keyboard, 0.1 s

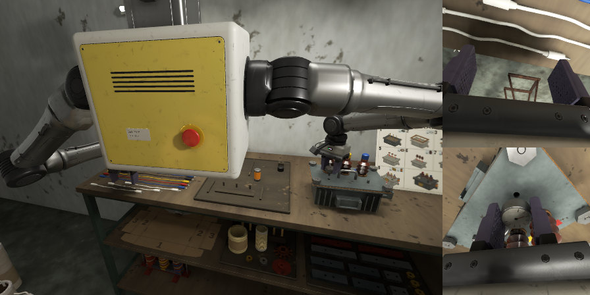R 404 414 755, 0 100 0, -59 0 81, 35. L -463 513 887, 0 100 0, 98 0 -22, 94. Base. Camera 573, -1 38 92, 100 4 0

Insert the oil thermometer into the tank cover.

R> x4
